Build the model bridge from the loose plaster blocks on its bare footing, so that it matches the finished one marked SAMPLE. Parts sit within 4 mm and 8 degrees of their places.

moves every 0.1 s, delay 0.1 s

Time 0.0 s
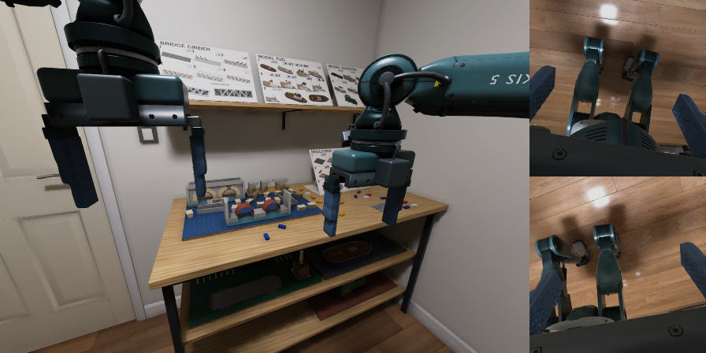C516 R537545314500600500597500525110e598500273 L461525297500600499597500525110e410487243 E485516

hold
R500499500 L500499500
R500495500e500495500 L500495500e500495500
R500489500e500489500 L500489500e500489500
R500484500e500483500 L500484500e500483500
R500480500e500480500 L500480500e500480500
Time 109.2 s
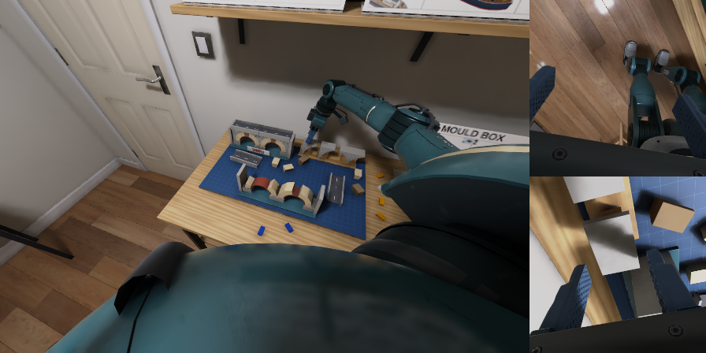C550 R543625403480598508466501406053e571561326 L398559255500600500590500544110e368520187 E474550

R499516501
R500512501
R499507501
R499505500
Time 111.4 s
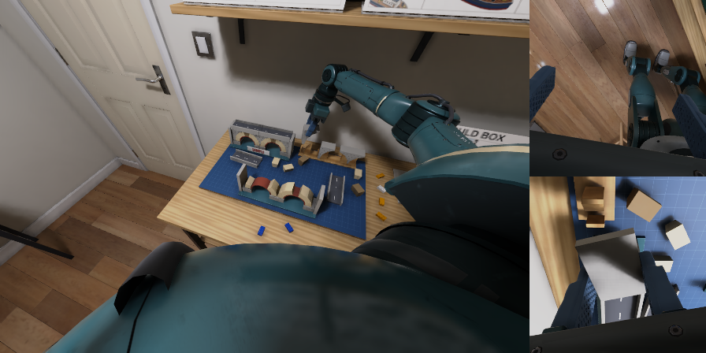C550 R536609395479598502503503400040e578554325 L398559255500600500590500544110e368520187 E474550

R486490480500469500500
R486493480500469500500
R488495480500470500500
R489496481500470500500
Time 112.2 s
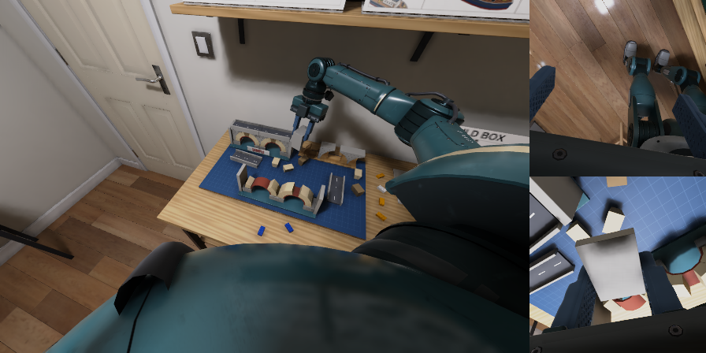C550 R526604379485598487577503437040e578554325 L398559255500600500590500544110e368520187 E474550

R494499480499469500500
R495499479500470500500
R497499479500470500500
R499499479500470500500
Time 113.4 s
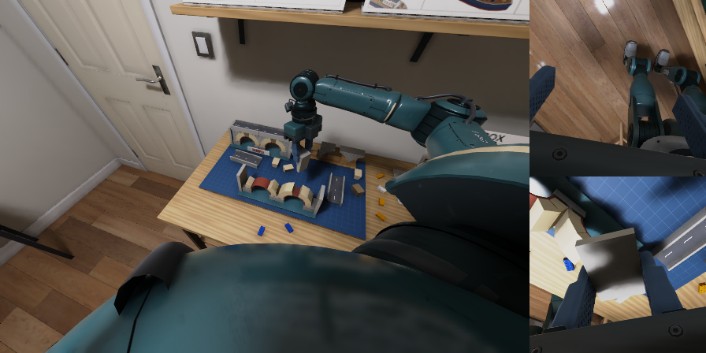C550 R525604351511598486578501563040e585552321 L398559255500600500590500544110e368520187 E474550

R514502466500470500500
R515508466500474500500
R514517469500481500500
R510522478499489499500
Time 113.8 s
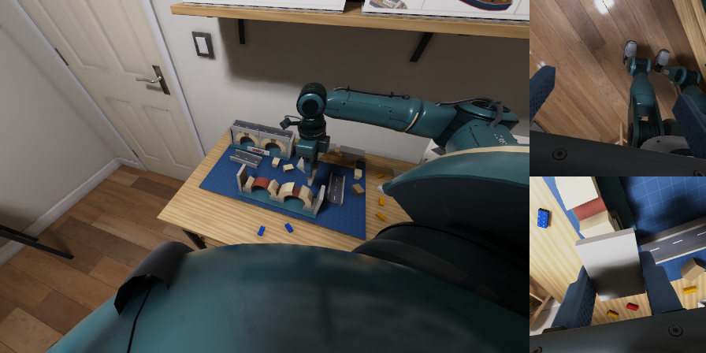C550 R532606336517598493541499591040e595551315 L398559255500600500590500544110e368520187 E474550

R504521490
R500515498500499500500
R500507501
hold
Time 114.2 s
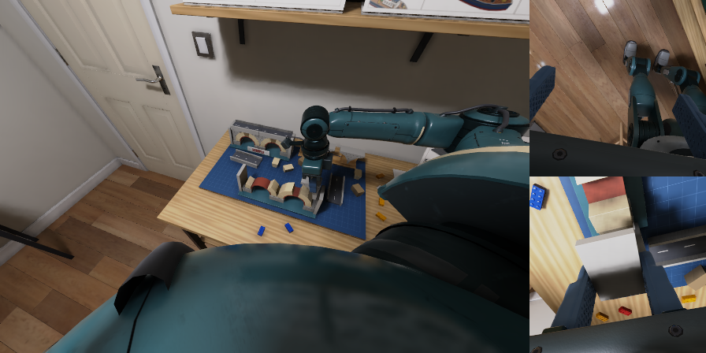C550 R533614331518598494534500594040e596552313 L398559255500600500590500544110e368520187 E474550

hold
hold
R501508500
R502516499
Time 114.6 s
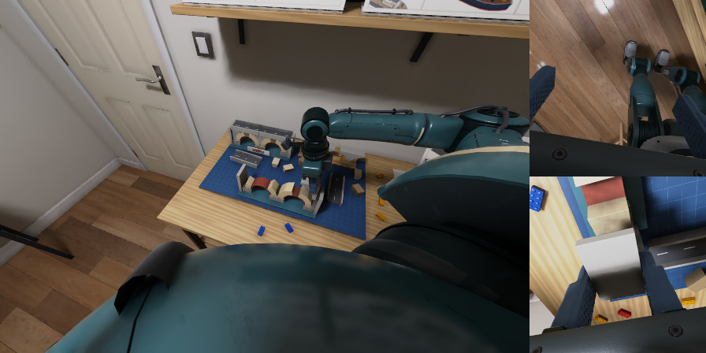C550 R534616332518598494534499594040e596553313 L398559255500600500590500544110e368520187 E474550

R502520498
R502520499
R502517499
R502512500500501500500
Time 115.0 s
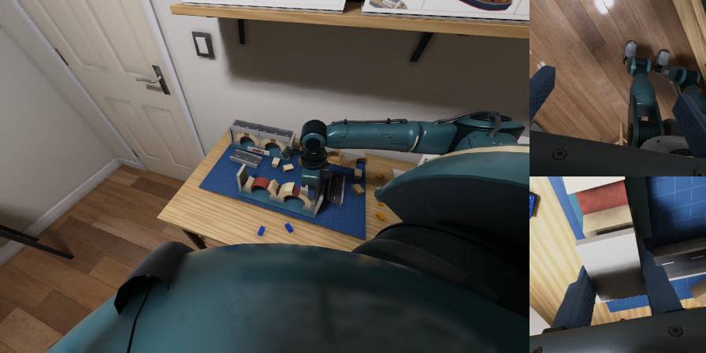C550 R534623331518598494534500594040e596555313 L398559255500600500590500544110e368520187 E474550

R502508500
R501505500
hold
hold
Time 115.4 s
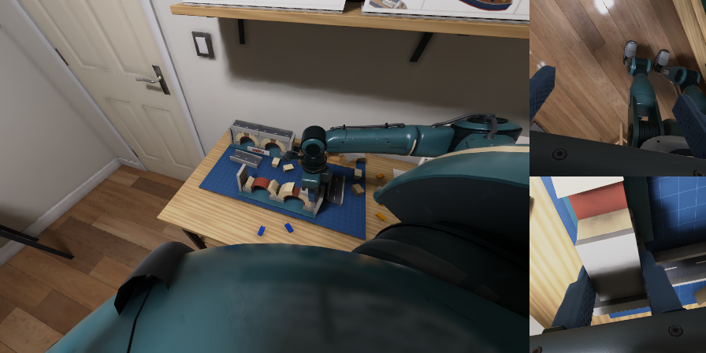C550 R535627331518598494535500594040e596556312 L398559255500600500590500544110e368520187 E474550

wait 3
R499500500
hold
hold
R499500500500500500510
R499500500500500500508
hold
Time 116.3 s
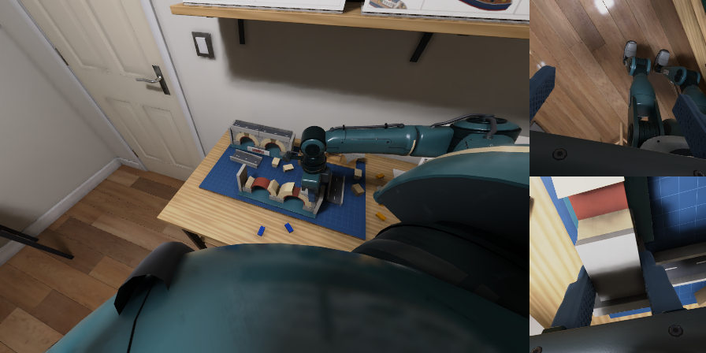C550 R535627331518598494535500594048e595556313 L398559255500600500590500544110e368520187 E474550

hold
R500495500
R500485500
R501472501
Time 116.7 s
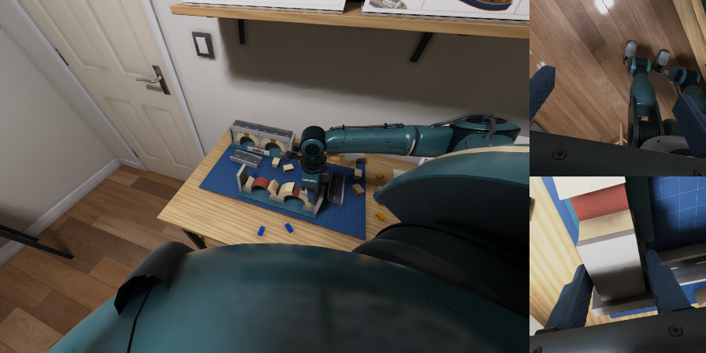C550 R535625331518598494535500594048e596555312 L398559255500600500590500544110e368520187 E474550

R504460501
R510454505
R519453512
R530461520499500500500
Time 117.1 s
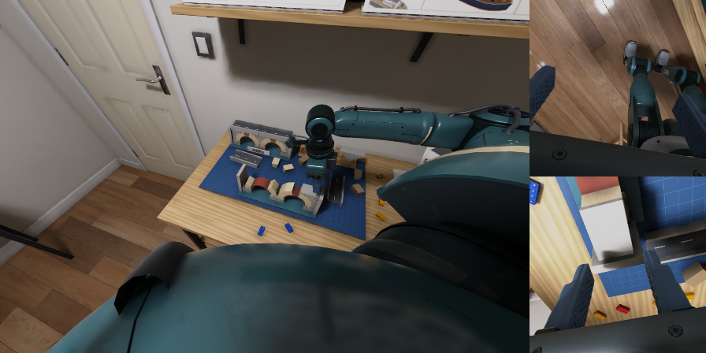C550 R537610332518598494535499594048e599550311 L398559255500600500590500544110e368520187 E474550

R539476526
R545492530
R547504532
R546514532
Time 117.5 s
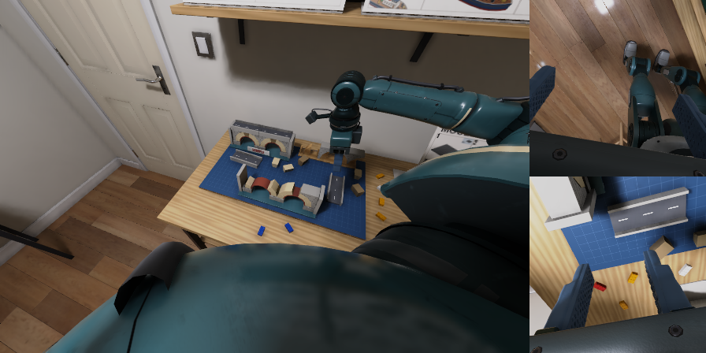C550 R552599343518598493535500594048e606544304 L398559255500600500590500544110e368520187 E474550

R545521531500501500500
R543527529
R541532528
R538536526
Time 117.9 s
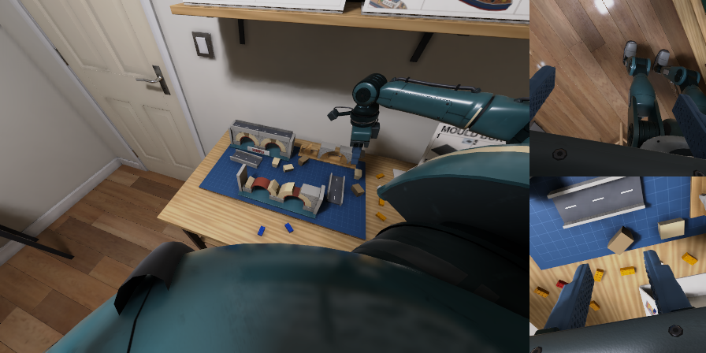C550 R572607356518598492536501593048e608542301 L398559255500600500590500544110e368520187 E474550

R535540525
R529542521
R521540515e490511512
R512534509
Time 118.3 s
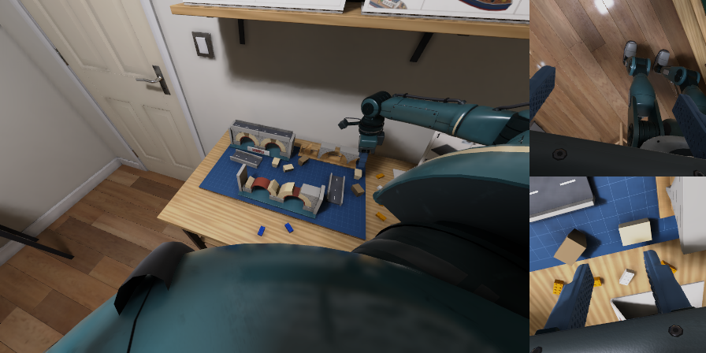C550 R588625367518598492536501593048e604548305 L398559255500600500590500544110e368520187 E474550

R505525506
R501516502
R500507500
R500502500501500500500
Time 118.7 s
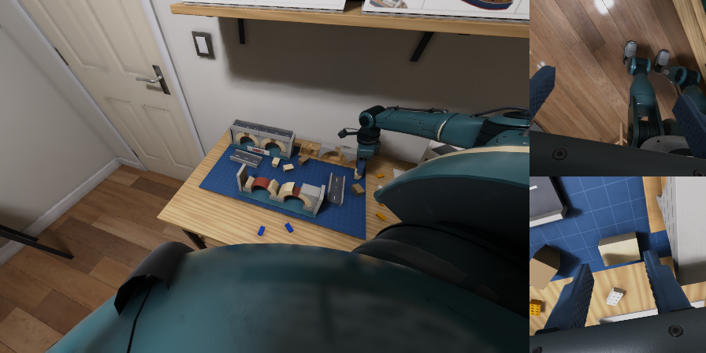C550 R591634369518598493536500593048e602550307 L398559255500600500590500544110e368520187 E474550

hold
hold
R500506500
R501513500
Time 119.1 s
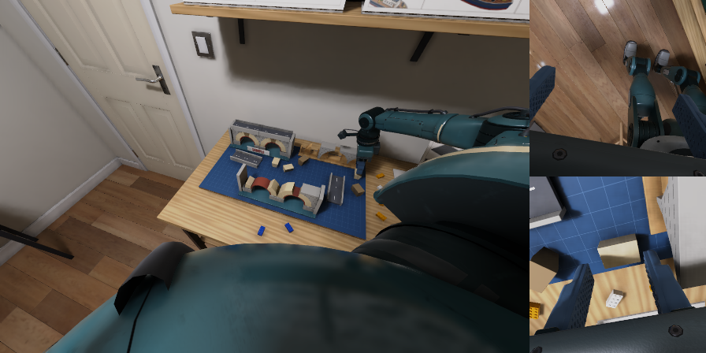C550 R591635369518598493536500593048e602550307 L398559255500600500590500544110e368520187 E474550

R502517500
R503516500501500499500
R502513501
R501510500
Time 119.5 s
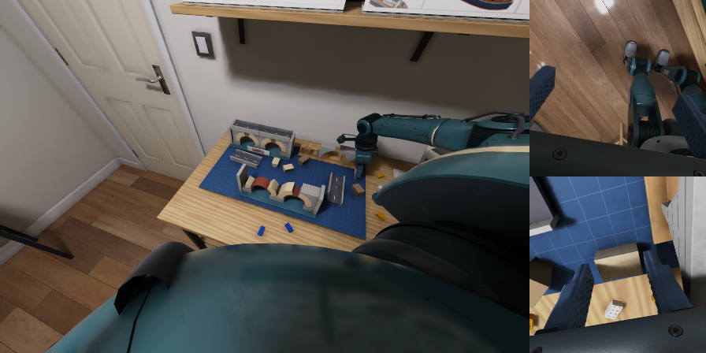C550 R591641369519598494536499593048e601553308 L398559255500600500590500544110e368520187 E474550

R501507500
R501504500
R500502500
hold
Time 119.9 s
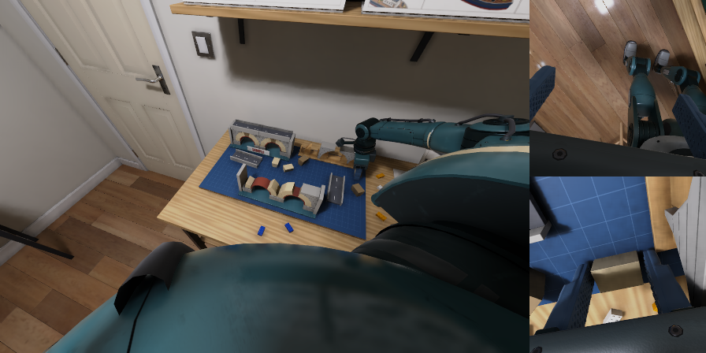C550 R592644369519598494536499593048e600554308 L398559255500600500590500544110e368520187 E474550

hold
hold
R500500500500499500488
hold
R500500500500500500500
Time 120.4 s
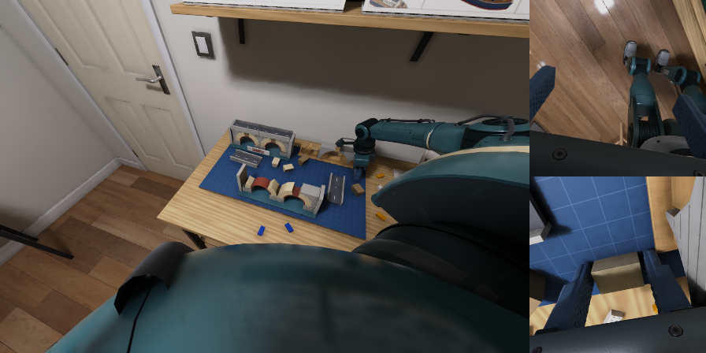C550 R592644369519598494535499594043e600554308 L398559255500600500590500544110e368520187 E474550

hold
hold
R500500500500500500496
R500494500
R499484500
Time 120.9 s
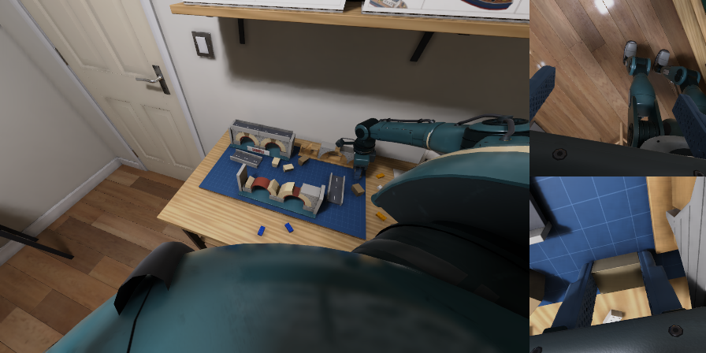C550 R592644369519598494535499594039e600554308 L398559255500600500590500544110e368520187 E474550

R490474497500500501500
R475469493501500503500
R461470490502500505500
R451473488502500507500
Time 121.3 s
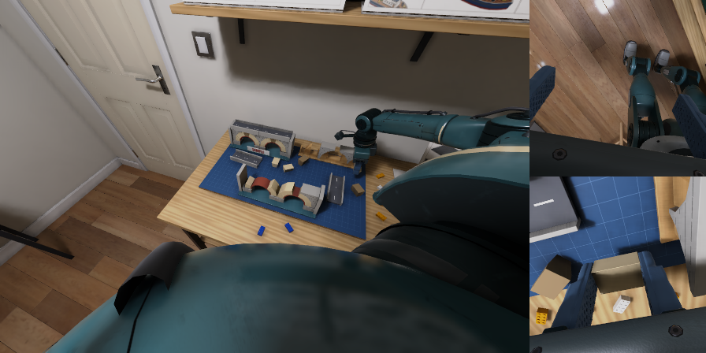C550 R582631366515599496535498594039e604549305 L398559255500600500590500544110e368520187 E474550

R445477486502500507500
R442480485502499508500
R441482485502499508500
R441485485502500508500
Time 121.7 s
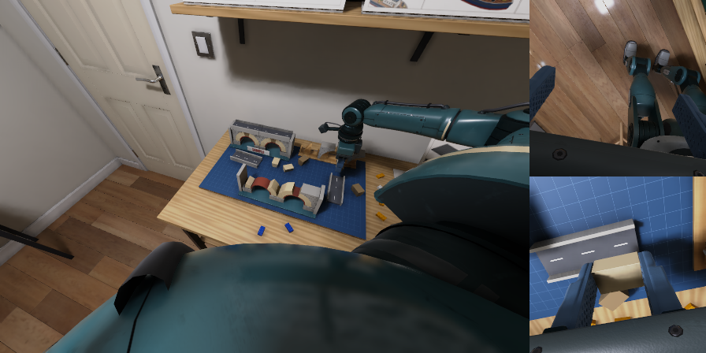C550 R561623361506600499534499594039e605547305 L398559255500600500590500544110e368520187 E474550

R440487485502500508500e490504511
R440489485502499508500e487504514
R439490485503499508500
R439493485503500508500
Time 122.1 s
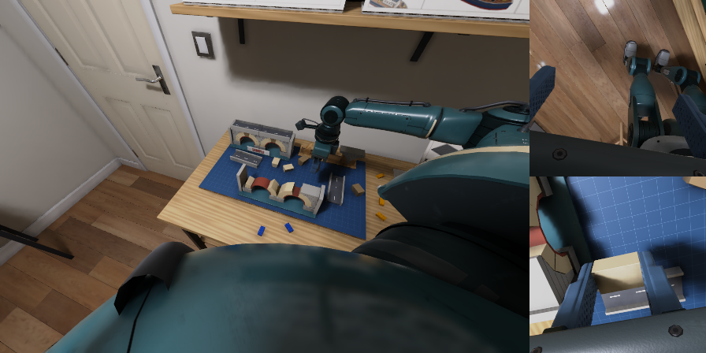C550 R535617354494600503534499594039e600549309 L398559255500600499590500544110e368520187 E474550

R439495485503500508500
R439499485502499508500
R444504486502499508500
R453510488502500507500
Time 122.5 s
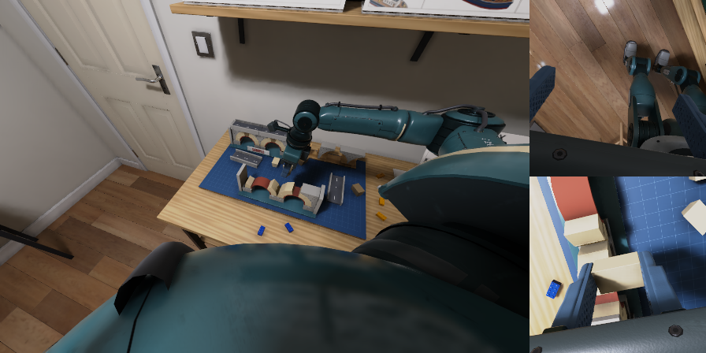C550 R509616348483598507533500594039e591555317 L398558255500600500590500544110e368520187 E474550

R467514492502500505500
R483516496
R494514498
hold
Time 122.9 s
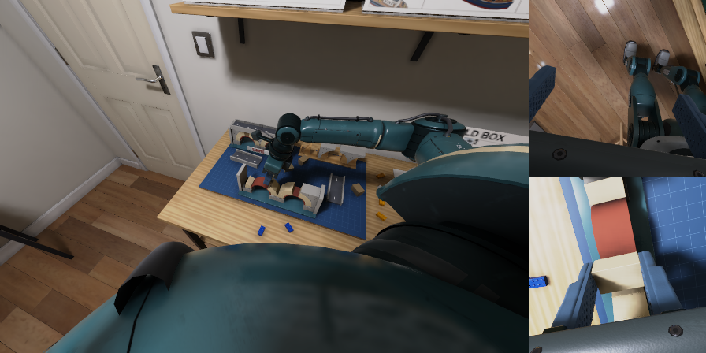C550 R497622345477597509534500594039e583561321 L398558255500600500590500544110e368520187 E474550

hold
hold
hold
R499504501500501501500
R499508502
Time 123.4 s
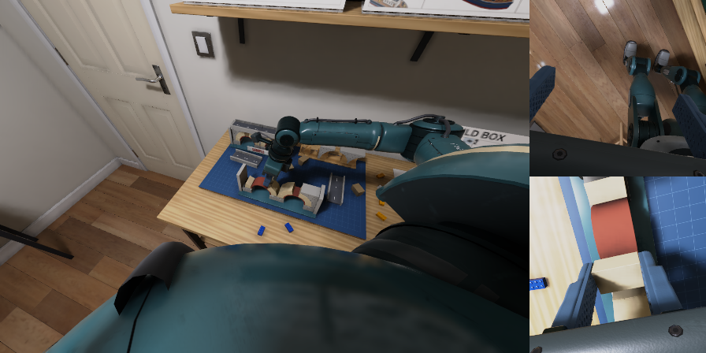C550 R496623345476597509534500594039e582562321 L398558255500600500590500544110e368520187 E474550

R499510502
R499508501
R499505500
R500503500
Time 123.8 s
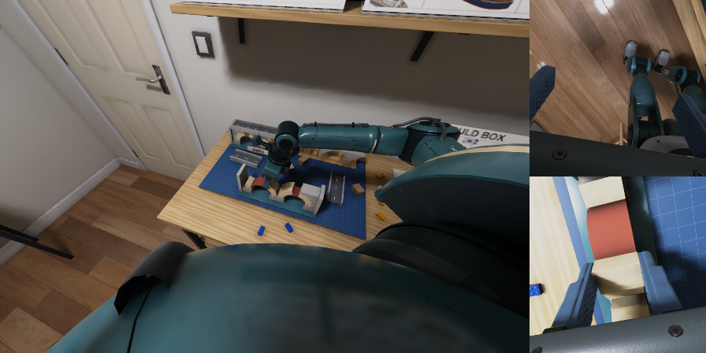C550 R496626345476597509534500594039e582563320 L398558255500600500590500544110e368520187 E474550

hold
hold
hold
R500500500500500500535
hold
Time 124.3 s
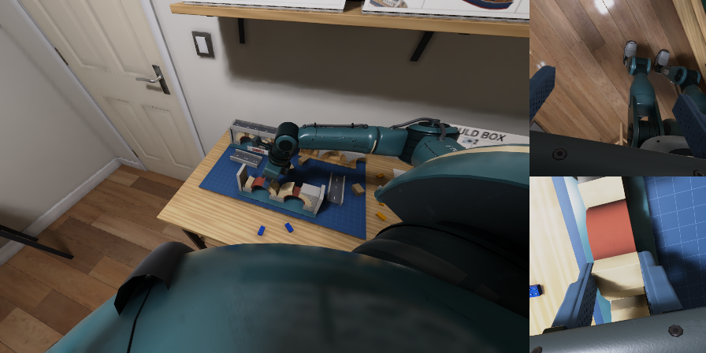C550 R496627345476597509534500594039e582563320 L398558255500600500590500544110e368520187 E474550

hold
hold
hold
hold
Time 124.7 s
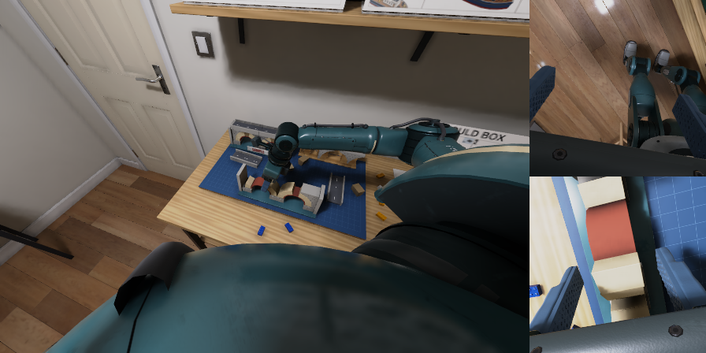C550 R496627345476597509534500594074e582563320 L398558255500600500590500544110e368520187 E474550

hold
hold
R500494500e501493502
R500483500e503490502
R502473508501500502500
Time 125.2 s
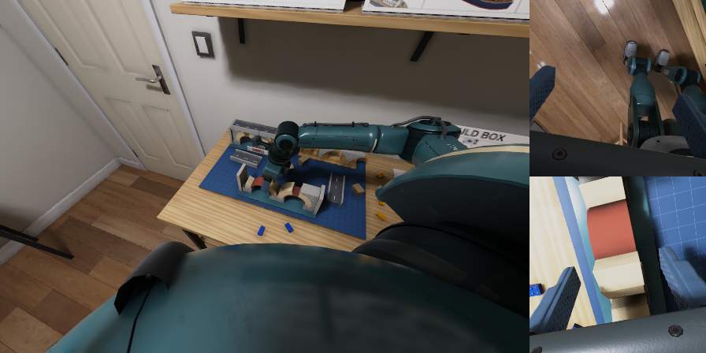C550 R496625345476597509534500594074e582563321 L398558255500600500590500544110e368520187 E474550

R506467520502500505500
R511472536503500509500
R515487550504499513500
R516504557505499514500
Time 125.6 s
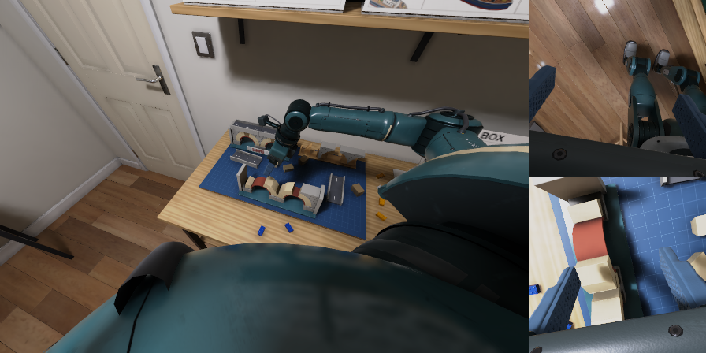C550 R500613359464593513534500594074e588557319 L398559255500600500590500544110e368520187 E474550

R516519556505500514500
R513529547505500512500
R510535534504500508500
R505533520503500505500
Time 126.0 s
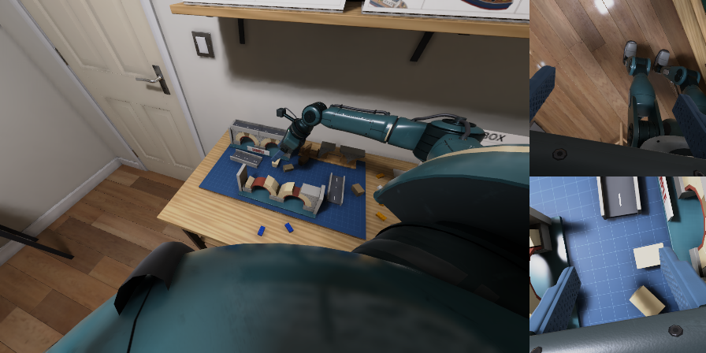C550 R506622378450585518533500594074e588560317 L398559255500600500590500544110e368520187 E474550

R502527508
R500518502
hold
hold
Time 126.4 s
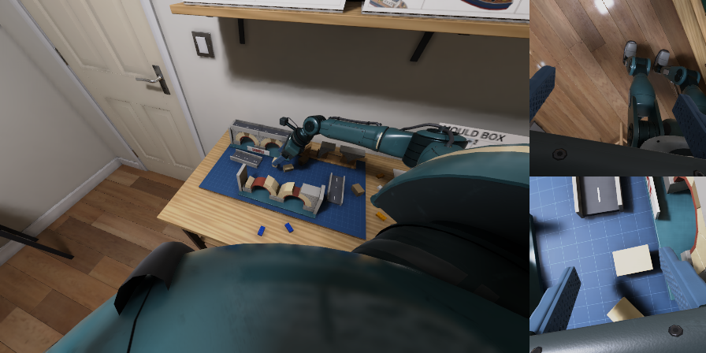C550 R507632382448583519533499594074e585566317 L398559255500600500590500544110e368520187 E474550

hold
R498506500
R497513501
R496517501
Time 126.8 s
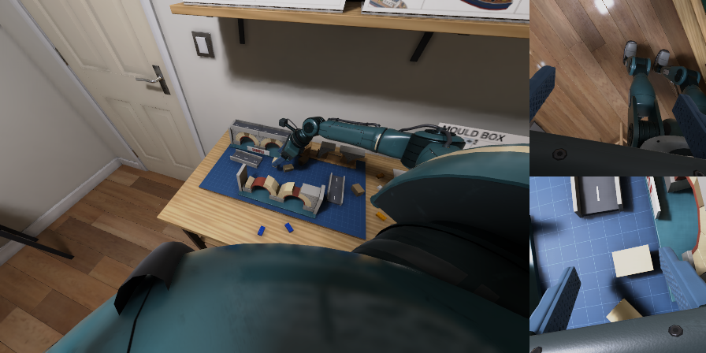C550 R506634382448583519533499594074e584566317 L398559255500600500590500544110e368520187 E474550

R496517502e491505503
R496514501
R497510501500499500500
R499507500
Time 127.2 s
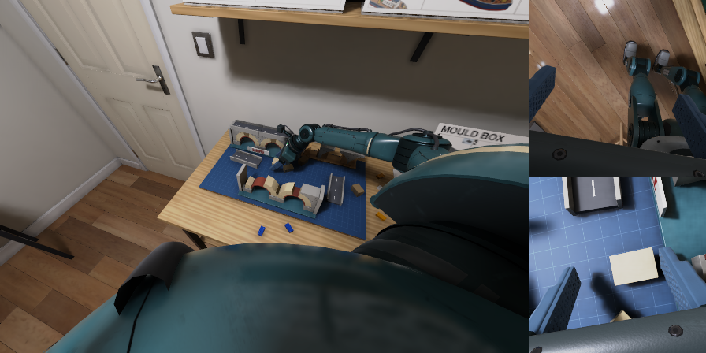C550 R505641382448583519533499594074e580570318 L398559255500600500590500544110e368520187 E474550

R499504500
hold
hold
hold
R500500500500500500461
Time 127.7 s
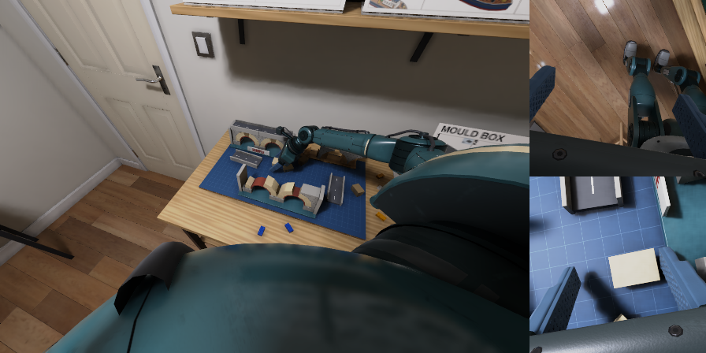C550 R504642382448583519533499595074e580570318 L398559255500600500590500544110e368520187 E474550

hold
hold
hold
hold
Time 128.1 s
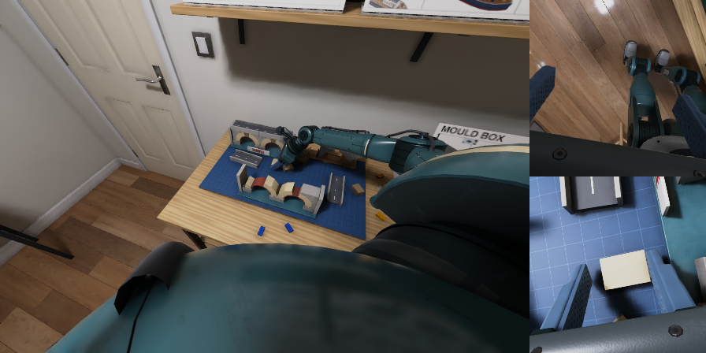C550 R504642383448583519533499595043e580570318 L398559255500600500590500544110e368520187 E474550

hold
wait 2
R500496500
R500487500499500499500
R497477496498501495500
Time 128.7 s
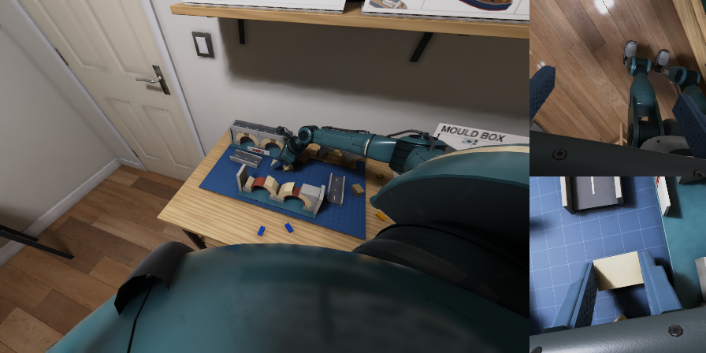C550 R504641382448583518533499595039e580569319 L398559255500600500590500544110e368520187 E474550

R491470488496500488500
R485469479493500482500
R479472472492501478500
R474478466491501476500
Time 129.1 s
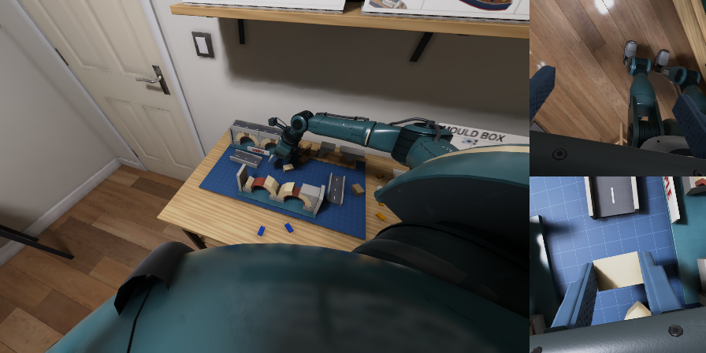C550 R501630378461591514533500594039e578564322 L398559255500600500590500544110e368520187 E474550

R472483463491500475500
R472488463491500475500
R473493464491500475500e441494514
R475498468491500477500e440495509
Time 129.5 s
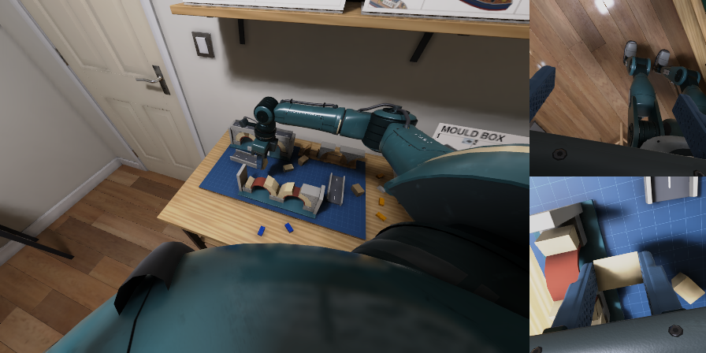C550 R489622363495600502534500594039e561561330 L398559255500600500590500544110e368520187 E474550

R480504475493500480500
R487508483495500485500
R494511491497500491500
R498510497498500496500
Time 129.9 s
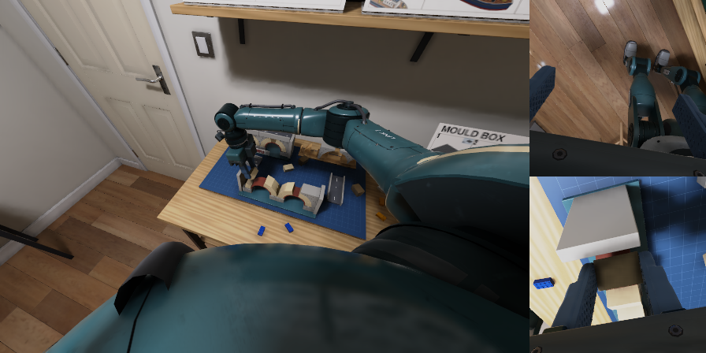C550 R481624351526596491534499594039e537560331 L398559255500600500590500544110e369520187 E474550

hold
R500501500500500500500
hold
hold
